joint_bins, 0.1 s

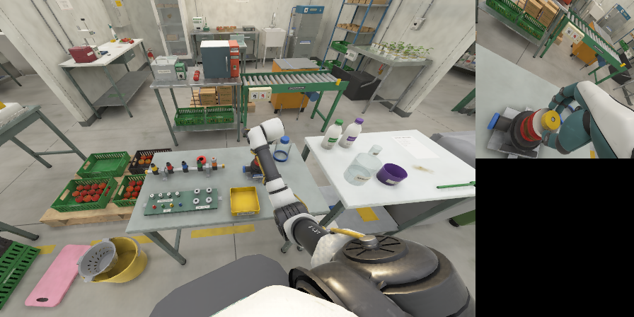R joints 28 14 92 -2 -86 24, 558 -360 149, 1 1 -100, 89 -45 0, 37, tips 15 21 124, 24 73 125, 6 73 125, -10 40 66, -21 40 59. Torso joints 462. Base. Head -22 46. Camera 66 -35 685, 64 -26 -72, -38 -93 0

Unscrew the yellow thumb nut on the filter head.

137 120 111 102 118 163 100 128 128 128 128 128 128 128 128 128 128 128 128 128 128 128 128 128 128 128 128 128
